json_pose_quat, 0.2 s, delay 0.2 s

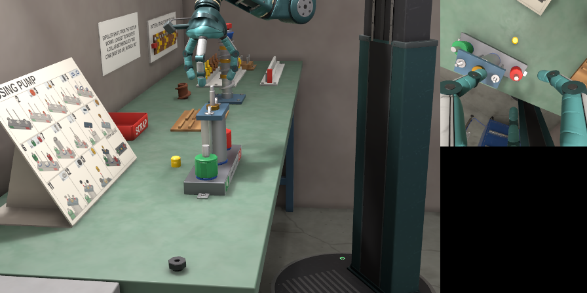R 512 138 219, 1 1 -100, -54 -84 -1, 98, tips 0 -61 153, 49 28 153, -47 27 153. Base. Camera 964 1491 477, -32 -90 -29, -94 34 -3
{"arm": {"position": [0.512, 0.138, 0.219], "rotation": [0.006, -0.960, 0.281, -0.002], "gripper": 0.098, "thumb": [0.000, -0.061, 0.153], "index": [0.049, 0.028, 0.153], "middle": [-0.047, 0.027, 0.153]}, "base": [0.000, 0.000, 0.000]}

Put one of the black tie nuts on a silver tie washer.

{"arm": {"position": [0.472, 0.058, 0.171], "rotation": [0.015, -0.974, 0.225, 0.001], "gripper": 0.067, "thumb": [0.000, -0.048, 0.153], "index": [0.033, 0.019, 0.153], "middle": [-0.030, 0.017, 0.153]}}
